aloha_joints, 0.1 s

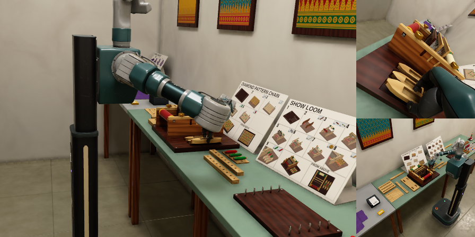R joints 62 49 -79 108 97 -50 -42, 443 -25 853, 0 11 -99, 1 99 11, 13, tips 15 26 124, 15 64 125, 7 45 63, -10 42 56, -22 42 51. Torso joints 677. Base. Camera -245 -1470 1348, 34 91 -25, 94 -34 5
[1.078, 0.856, -1.379, 1.888, 1.693, -0.875, -0.738, 0.14, 0.015, 0.026, 0.124, 0.015, 0.064, 0.125, 0.007, 0.045, 0.063, -0.010, 0.042, 0.056, -0.022, 0.042, 0.051, 0.677, 0.000, 0.000, 0.000]

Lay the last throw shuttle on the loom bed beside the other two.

[1.071, 0.851, -1.384, 1.883, 1.683, -0.872, -0.740, 0.00, 0.016, 0.036, 0.122, 0.017, 0.055, 0.123, 0.007, 0.045, 0.063, -0.011, 0.042, 0.056, -0.021, 0.042, 0.051, 0.677, 0.000, 0.000, 0.000]
